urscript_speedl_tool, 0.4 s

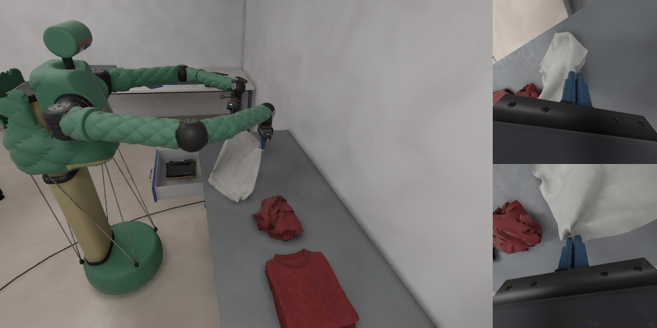R 131 718 1171, 0 100 0, -20 0 98, 2. L -58 686 1392, -18 94 -29, 37 34 87, 2. Base. Camera 1814, 3 58 81, 100 -5 0

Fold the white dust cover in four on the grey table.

speedl(in_tool([0.010, -0.064, -0.108, -0.02, 0.01, 0.53]), a=5) # right
rq_move(247) # right
speedl(in_tool([-0.061, -0.006, -0.099, -0.22, 0.07, 0.58]), a=5) # left
rq_move(255) # left
set_base([0.000, 0.000, 0.000])
